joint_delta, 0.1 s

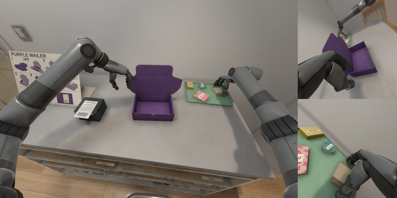R joints 53 46 -30 45 62 -52 -8, 758 -452 878, 4 -1 -100, 100 9 4, 96, tips 17 -9 123, 29 103 125, 6 103 125, -18 103 121. L joints 44 56 -22 110 89 -83 -18, 563 157 1031, 0 0 -100, -37 93 0, 40, tips 17 -18 124, 26 -74 125, 6 -75 125, -15 -75 121. Torso joints 628. Base. Camera 132 4 1385, 70 4 -71, 5 -100 0

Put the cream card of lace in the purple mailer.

R500499500498500503498499t500500500i500500500m500500501r500500500 L500500500500500500500499t500500500i500500500m500500500r500500500 B500500500
